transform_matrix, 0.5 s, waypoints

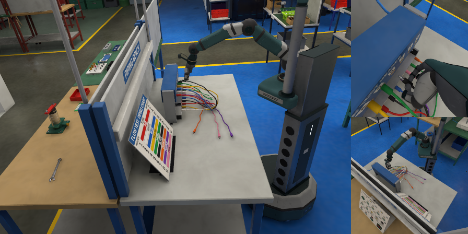R 519 482 166, -31 53 -79, 70 -43 -57, 1, tips 19 35 106, 20 58 108, 7 45 62. Base. Camera -842 1355 964, 72 -41 -55, -54 -84 -9
matrix: 0.637 0.705 -0.312 0.519 0.732 -0.428 0.530 0.482 0.240 -0.566 -0.789 0.166; gripper: 0.001; thumb: 0.019 0.035 0.106; index: 0.020 0.058 0.108; middle: 0.007 0.045 0.062
base: 0.000 0.000 0.000

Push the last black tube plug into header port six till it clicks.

matrix: 0.619 0.712 -0.332 0.526 0.753 -0.417 0.510 0.493 0.224 -0.566 -0.793 0.167; gripper: 0.000; thumb: 0.020 0.048 0.099; index: 0.021 0.046 0.100
